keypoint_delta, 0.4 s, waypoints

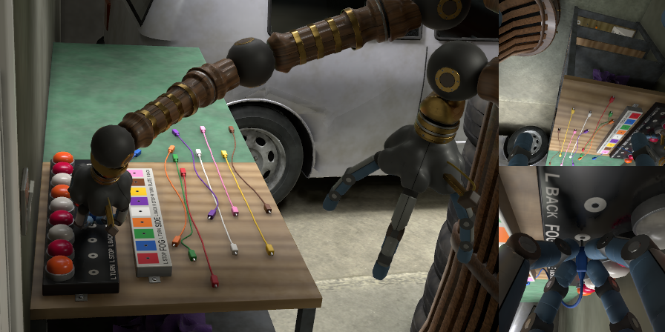R -261 818 1469, -22 82 53, -87 -41 27, 17, tips 0 -18 179, 17 1 179, 1 19 180, -19 -1 179. L 287 563 1050, -9 98 19, -35 15 -93, 195, tips 0 110 179, 110 0 179, 0 -110 179, -110 0 179. Base. Camera 885, 4 42 91, 100 -10 0

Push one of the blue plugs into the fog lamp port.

R498506505488495504514507496t500500500i500500500m491489494r511508494 L500500500500500501500500501 B500500500
